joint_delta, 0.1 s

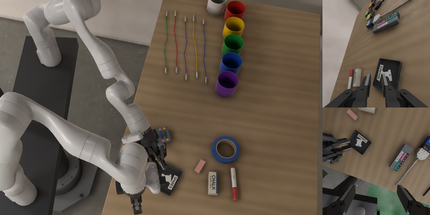R joints 6 20 24 83 -10 78 29, 511 -397 229, 2 3 -100, 19 -98 -3, 85. L joints 37 47 -13 86 -4 -6 73, 587 -244 95, 48 -64 -60, -74 7 -67, 24. Camera 556 -736 1450, 2 47 -88, 100 2 4

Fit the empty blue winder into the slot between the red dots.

L427481438505489568476485
